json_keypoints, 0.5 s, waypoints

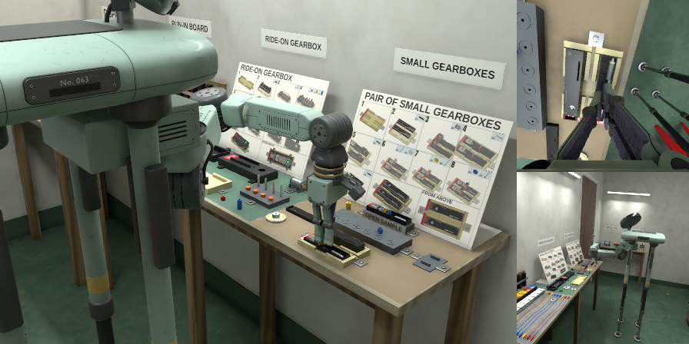R 536 -113 45, 0 0 -100, -98 -18 0, 2. Base. Camera -261 -836 628, 59 71 -37, 77 -64 -1
{"arm": {"points": [536.6, -112.7, 165.5, 547.0, -110.6, 45.4, 525.8, -114.4, 45.5]}, "base": [0.0, 0.0, 0.000]}

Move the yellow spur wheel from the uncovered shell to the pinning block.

{"arm": {"points": [536.7, -112.8, 182.3, 546.2, -110.9, 62.3, 526.6, -114.4, 62.4]}, "base": [0.0, 0.2, 0.000]}
